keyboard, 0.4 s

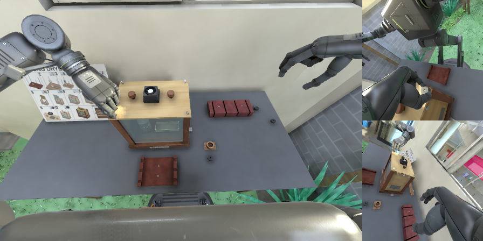R 330 245 306, -17 98 11, -82 -21 53, 61, tips 15 9 125, 24 84 125, 6 84 126, -10 40 66, -22 39 60. L -232 343 255, 1 100 0, -80 0 60, 8, tips 23 -32 123, 15 -64 126, 7 -45 63, -10 -43 56, -22 -42 51. Base. Head -2 54. Camera 617, 0 84 55, 100 0 0

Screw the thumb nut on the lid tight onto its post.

R> x1 L> a1 e6 x8 thumb -2 0 0 index 0 0 -1
